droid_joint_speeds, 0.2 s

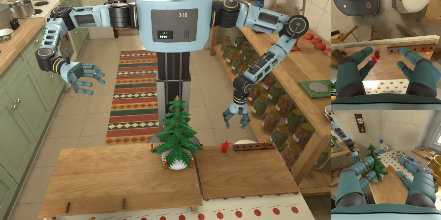R joints 103 106 -112 114 164 -55 -1, 419 -292 479, 42 89 -20, 91 -42 0, 50, tips 19 -33 131, 19 33 131, -19 33 131, -19 -33 131. L joints 74 76 -122 125 49 -53 -27, 307 292 143, 9 -1 -100, 3 100 0, 55, tips 19 36 131, 19 -36 131, -19 -36 131, -19 36 131. Torso joints 850. Base. Camera 1088 -27 948, -74 -2 -67, 0 100 -2

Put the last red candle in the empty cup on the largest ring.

[0.00, 0.00, 0.00, 0.00, 0.00, 0.00, 0.00, 0.55, 0.000, 0.000, 0.000, 0.000, 0.000, 0.000, 0.000, 0.000, 0.000, 0.000, 0.000, 0.000, -0.13, 0.48, 0.00, -0.55, 0.21, 0.67, -0.70, 0.50, 0.000, 0.000, 0.000, 0.000, 0.000, 0.000, 0.000, 0.000, 0.000, 0.000, 0.000, 0.000, 0.000, 0.000, 0.000, 0.00]
